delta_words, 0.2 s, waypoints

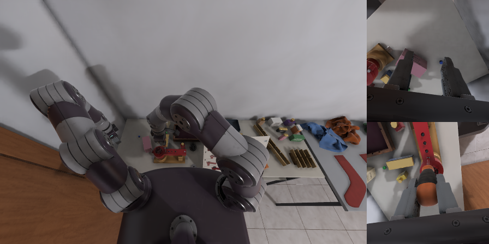R -116 657 313, 0 100 1, -7 1 -100, 29. L -420 712 349, 1 100 -1, -68 1 74, 46. Base. Head 0 56. Camera 1729, 0 83 56, 100 0 0

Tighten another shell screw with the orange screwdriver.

R right 1 down 3 near 2 cw 28 close 11 L right 0 tipleft 1 B500500500 E499499
